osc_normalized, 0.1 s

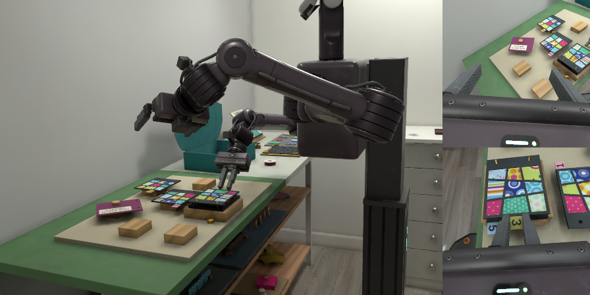R 373 89 73, -3 76 -64, 100 4 0, 19. L 319 501 332, 76 -42 -49, -58 -78 -23, 110. Base. Camera -246 1347 491, 44 -88 -20, -90 -44 -5

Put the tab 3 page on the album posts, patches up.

[0.001, 0.000, -0.015, 0.000, 0.000, 0.000, 1.00, 0.000, 0.000, 0.000, 0.000, 0.000, 0.000, -1.00, 0.000, 0.000, 0.000]
